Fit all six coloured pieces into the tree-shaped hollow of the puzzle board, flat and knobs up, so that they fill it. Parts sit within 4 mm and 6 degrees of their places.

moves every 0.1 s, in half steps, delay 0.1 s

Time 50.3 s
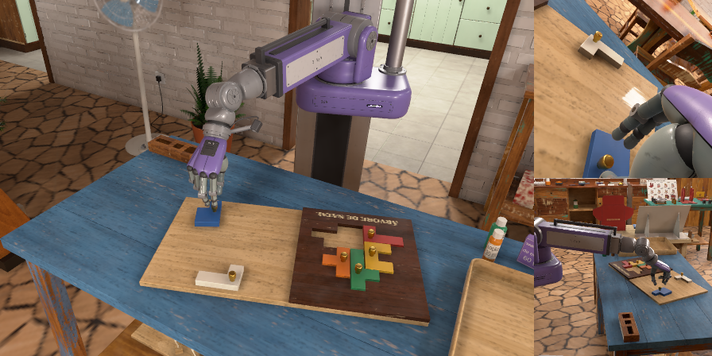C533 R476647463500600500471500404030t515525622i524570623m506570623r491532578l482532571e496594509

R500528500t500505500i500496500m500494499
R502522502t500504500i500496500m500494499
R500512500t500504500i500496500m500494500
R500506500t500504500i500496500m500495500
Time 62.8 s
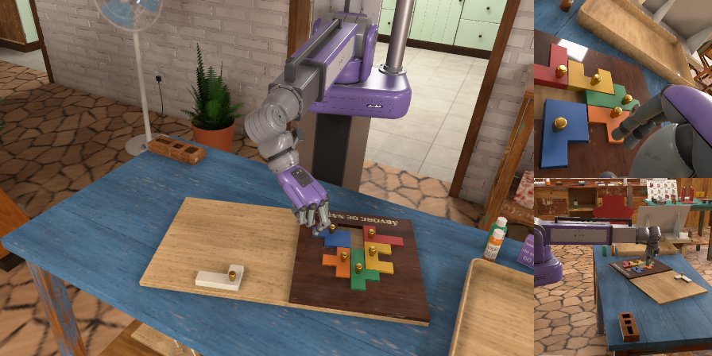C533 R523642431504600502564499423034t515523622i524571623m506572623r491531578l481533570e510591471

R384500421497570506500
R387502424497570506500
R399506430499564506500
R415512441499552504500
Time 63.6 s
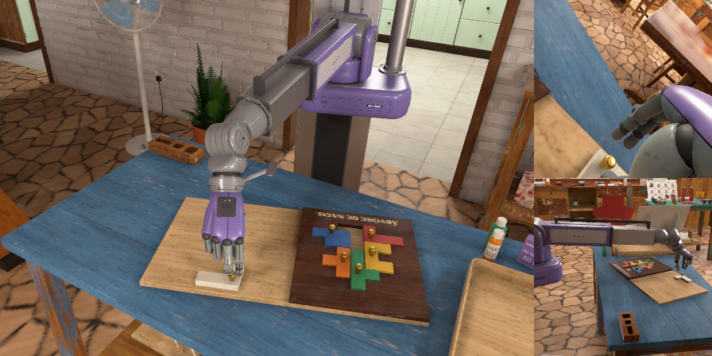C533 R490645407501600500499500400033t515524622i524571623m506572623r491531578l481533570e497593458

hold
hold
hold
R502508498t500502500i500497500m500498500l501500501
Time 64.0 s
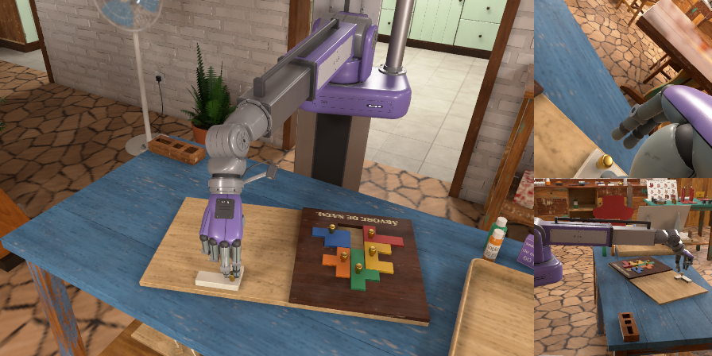C533 R490645407500600500498500400033t515524622i524571623m506572623r491531578l481533570e498593458

R502520498t500505500i500494500m500494500
R502528498i500494500
R500528500t500505500i500493500m500494500
R500522500t500504500i500494499m500494500
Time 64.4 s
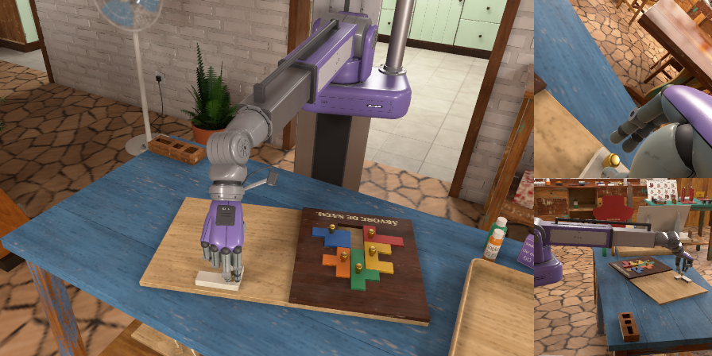C533 R490650407500600500498500400022t516529622i524565623m506566623r491531578l482532570e498597457

R500514502t499504500i500494499m500494500
Rt499504500m500494500
Rt500505500m500494500
Rt500505500i500499500m500494500
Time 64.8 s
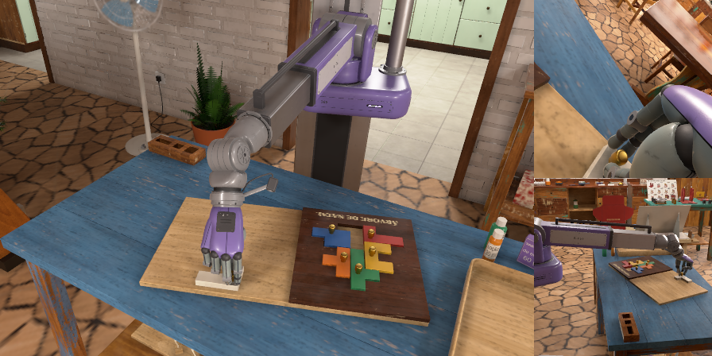C533 R490652407500600500498500400011t515533622i524559622m506559624r491531578l482532570e498599457

Rt500500499i500498500m500499500
Rt500500499i500496499m500499499
Ri500495499
Ri500495499m500499499
Ri500498499m500498499
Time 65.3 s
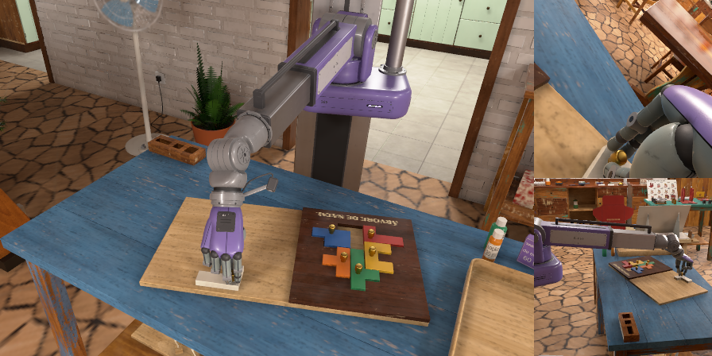C533 R490652407500600500498500400010t515533622i524555621m506559624r491531578l482532570e498599457

Rt501507498i499499500m500495498r500500498l500500499
Rt501512496i499498499m500493497r500499496l501499497
Rt502515495i498496499m499492497l502499496
Ri499495498r500499496l502499496
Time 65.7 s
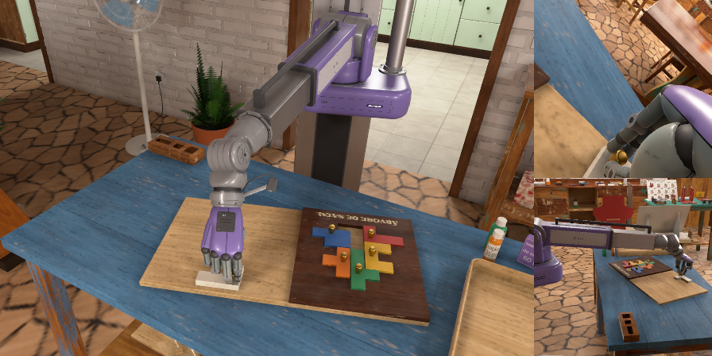C533 R490652407500600500498500400007t515535621i524554621m507558623r492531576l482532568e498599457

Rm499491496r500499496l502499496
Rt501512496i499494498r500499496l501499496
R500494502t500511497i499496499m500492497r500499496l501499496
R500486502t500510497i499497499m500493497r500499496l501499496
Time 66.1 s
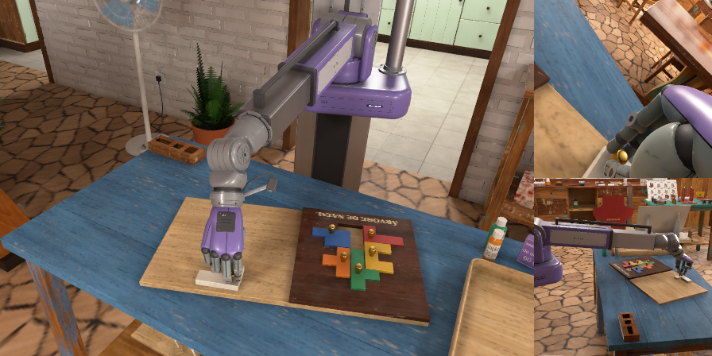C533 R490652407500600500498500400006t515535622i524553621m506558623r492529572l484530563e498599457

R502472502t500509497r500499496l501500497
R502456502i499497499r500499496
R500448502t500508497i499498499r500499496l500501498
R500454502r500499496
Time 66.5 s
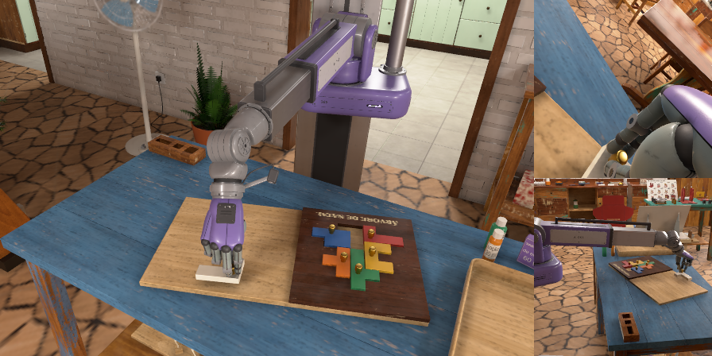C533 R490645407500600500498500400006t515535622i523553621m506558624r492528568l484530559e498593457

R500464502m500494497r500500496l500501498
hold
hold
Ri500499499r500501498l500500501
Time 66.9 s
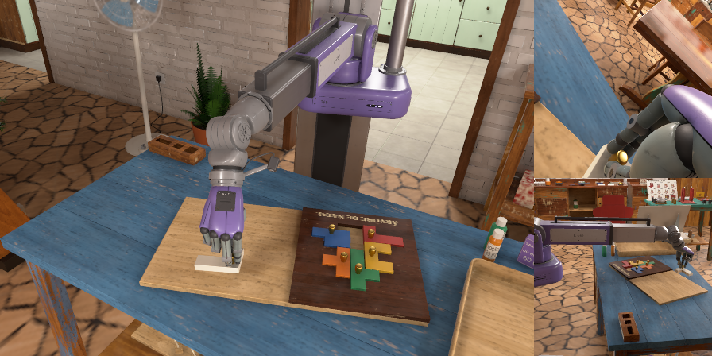C533 R490641407500600500498500400007t515534622i523553621m507558623r492528565l483531557e498589457

hold
hold
R503496505498496502500i500498500
R511496508498492502500
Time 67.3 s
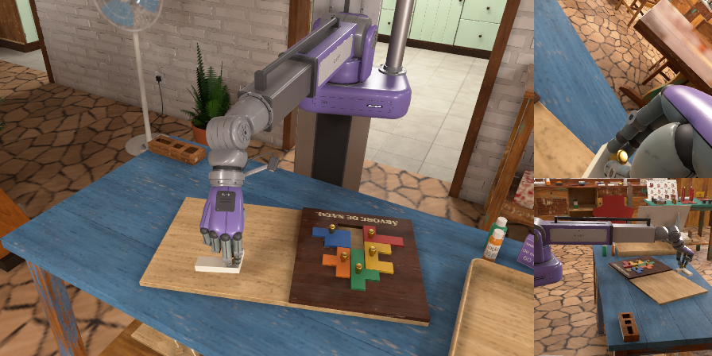C533 R490641407500600500499500400007t515535622i524554621m507558623r492529565l483531557e498589458

R533494522500480500500
R555494536500464500500
R582494553500446502500
R602498564500434502500
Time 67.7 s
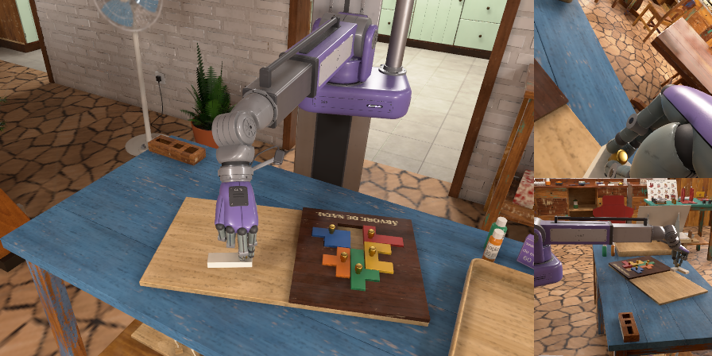C533 R500640413498600499521500402007t515535622i524554621m507558623r492529565l483531557e502589463

R617498573500426500500
R619498575500424500500
R620498578500422500500
R622500578500420500500
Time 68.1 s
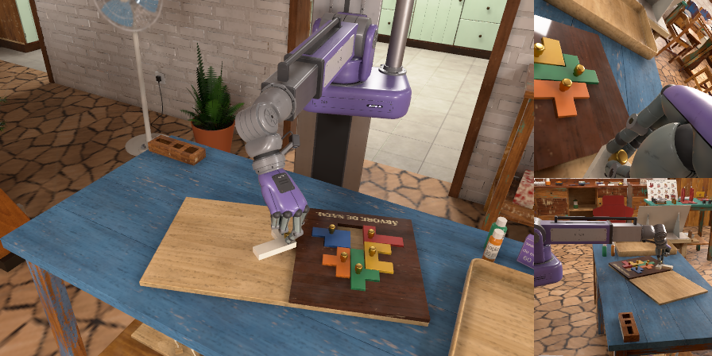C533 R523640428497600497566500425007t515535622i524554621m507558623r492529565l483531557e513588470

R621500576500420500500
R620500578500420500500
R611504572502426500500
R600510566502434498500
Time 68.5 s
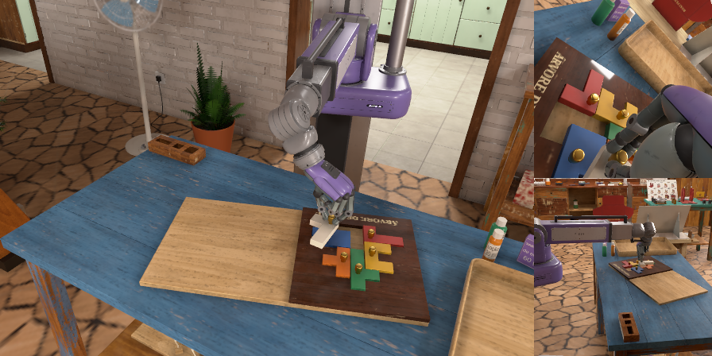C533 R546640442497600495595501469007t515535622i524554621m507558623r492529565l483531557e527589474

R579518550502448498500
R553522534500464498500
R527524519500482498500
R510522510500492498500
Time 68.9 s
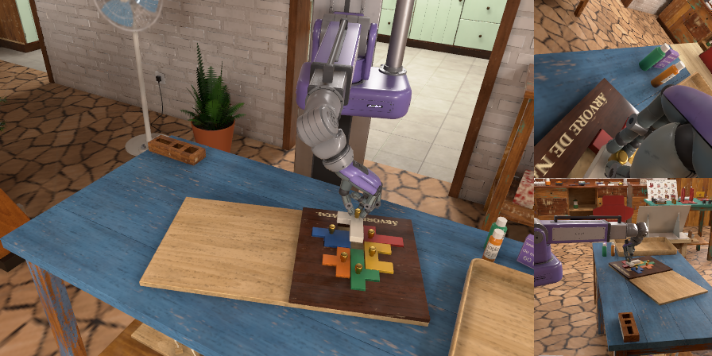C533 R558645450499600495600501495007t515535622i524554621m507558623r492529565l483531557e536592475

R502516502
hold
R500502502
hold
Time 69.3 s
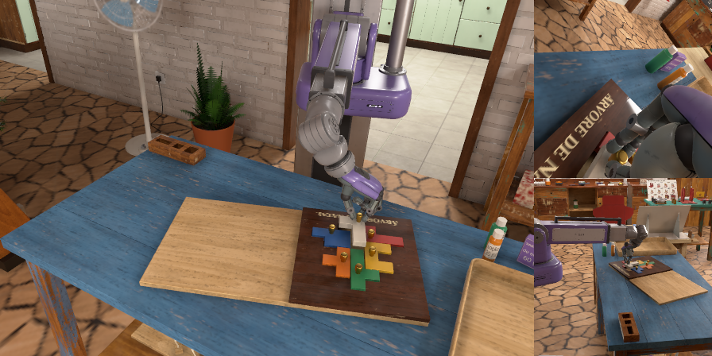C533 R559647450499600495600500496007t515535622i524554621m507558623r492529565l483531557e536594474

hold
Rt501508498i499499500m499493497l501500501
hold
R498500502
R496502501502502498500
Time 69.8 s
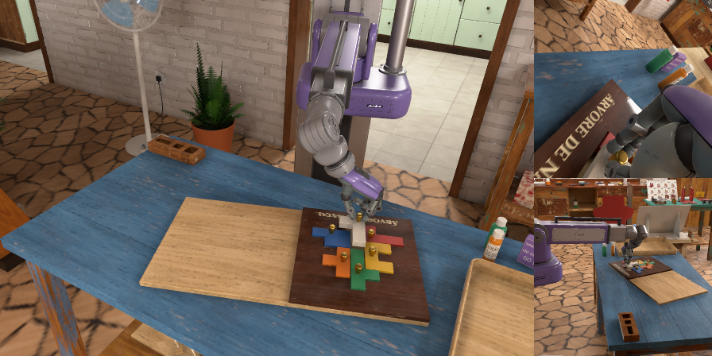C533 R559647450499600495600500496007t515535622i523554621m506558623r492529565l483531557e536594474

R496504501503504496500
R498508502
R498510502
R500510502
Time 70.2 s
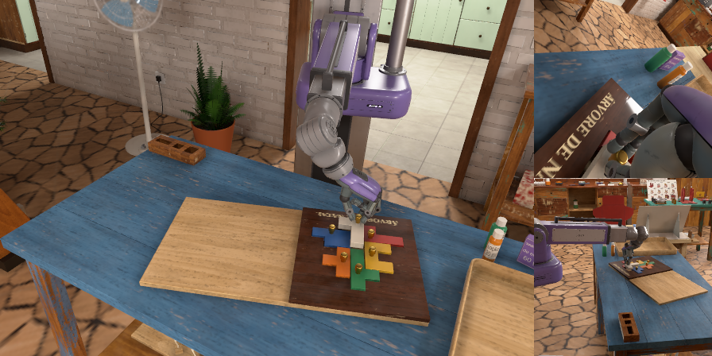C533 R558649450501600496600499494007t515535622i523554621m506558623r492529565l483531557e535596474

R500508502
R500510502
R498510500
R498510500
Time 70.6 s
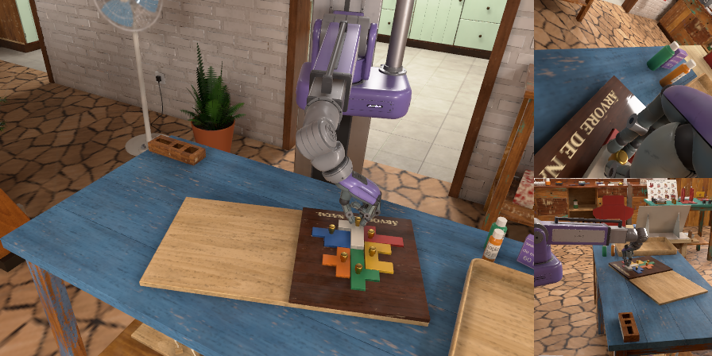C533 R558651450501600496600499494007t515535622i523554621m506558623r492529565l483531557e535598474

R500506502
R500502502
hold
hold
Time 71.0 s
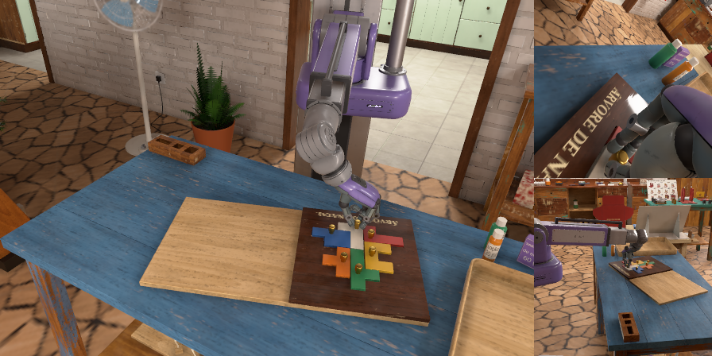C533 R558652450501600496600499494007t515535622i523554621m506558623r492529565l483531557e535599474

Rt501504499i500499500m500496499
R500496502t500501500i500499500m500499500r500500499l500500501
Rt500499500i500501500m500501500r500500499l500500499
Rr499500500l501500500
Rt500499499i500502500m500501499r499500500l501500500
Rt500499500m500501500r500500501l500500501
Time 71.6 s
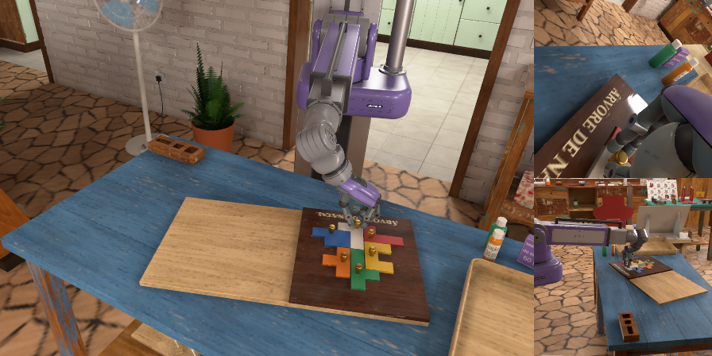C533 R558652450501600496600499494010t515533622i524555621m506560624r492529565l483531557e535598474

Rt500495500i500505501m500505500r501500500
Rt500493500i500511502m500508500r500500504l500500502
R498496502t500491500i500514501m500510499r500499506l500500508
R498492502t500493500i500512501m500508499r499502509l500501510
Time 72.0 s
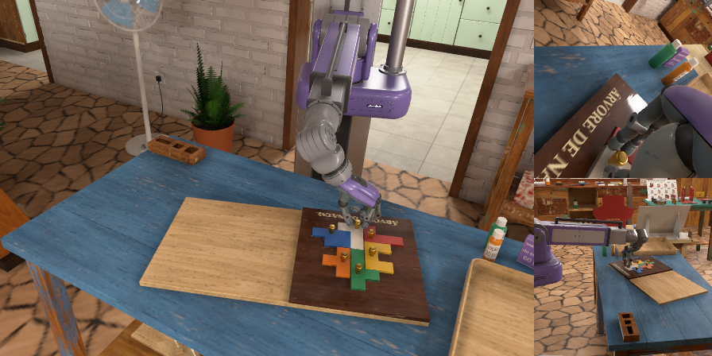C533 R558652450501600496600499494021t515528622i524562623m506566624r492529567l483531558e535598474

R500480500t500496500r499501505l500500507
R500464500t500499500i500503500r499501503l500500505
R496450501500502500500r500501503l500500504
R489440504502506500500r500501503
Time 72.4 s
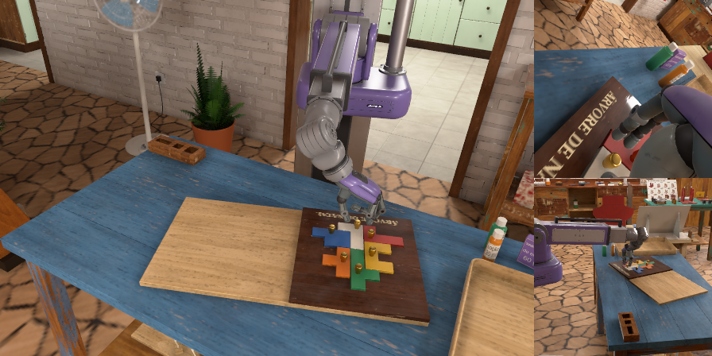C533 R558647450501600496600499494034t514523622i524571623m506572623r491530575l482531567e535593474

R473438505502516500500
R450442508502528500500l500501502
R423450511502544500500
R398454515502558500500
